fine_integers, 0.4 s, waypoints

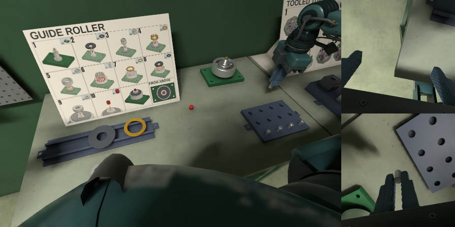R 413 -503 98, 0 0 -100, -95 31 0, 11. L 300 352 146, 0 0 -100, 0 -100 0, 110. Base. Head -17 52. Camera 101 -22 466, 59 -18 -78, -29 -96 0
41313,-50303,9847,18386,-25425,-8,1076,29958,35233,14605,31409,9,-1,11000,0,0,0,-2987,9007

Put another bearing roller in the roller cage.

52622,-46143,11308,18411,-25459,55,784,29945,35260,14550,31406,9,-9,11000,-14,9,1,-2983,9006
